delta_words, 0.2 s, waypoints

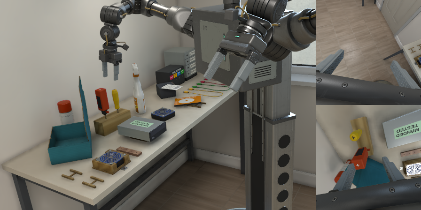R -274 451 1641, -14 99 1, 75 11 -65, 64. L 128 264 827, -59 76 -26, -38 2 93, 110. Base. Camera 1520, -4 35 93, 99 10 0

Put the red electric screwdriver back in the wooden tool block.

done
